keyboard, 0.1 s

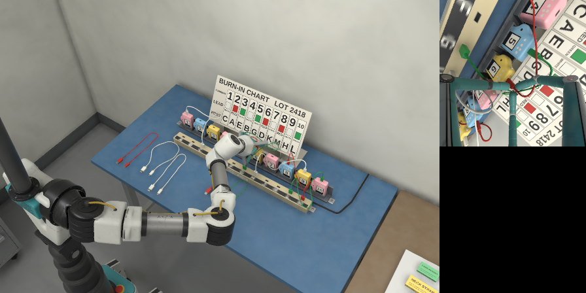R 110 1417 1234, 44 68 59, 32 -73 61, 12, tips 0 -13 167, 11 6 167, -10 6 167. Base. Camera 2300, -3 75 66, 100 4 0

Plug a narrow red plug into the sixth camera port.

> a2 r4 s4 z5
